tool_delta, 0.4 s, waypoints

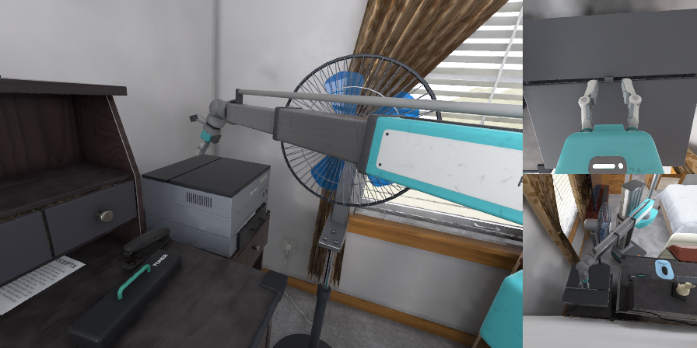R -227 239 953, -42 89 17, 35 -1 94, 34. Camera 437, 2 31 95, 100 -7 0

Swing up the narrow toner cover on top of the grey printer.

R477497551500500500500
